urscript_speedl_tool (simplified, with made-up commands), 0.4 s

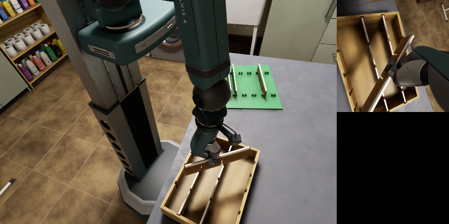R 87 530 310, 59 81 7, -81 59 -5, 0, tips 38 72 101, 21 58 127, 5 40 64. Base. Camera 671, -8 73 68, 99 11 0

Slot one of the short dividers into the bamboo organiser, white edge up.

speedl(in_tool([0.139, 0.061, -0.021, -0.02, 0.81, 1.12]), a=5)
rq_move(255)
set_thumb([0.000, 0.000, 0.000])
set_index([0.000, 0.000, 0.000])
set_middle([0.000, 0.000, 0.000])
set_base([0.000, 0.000, 0.000])
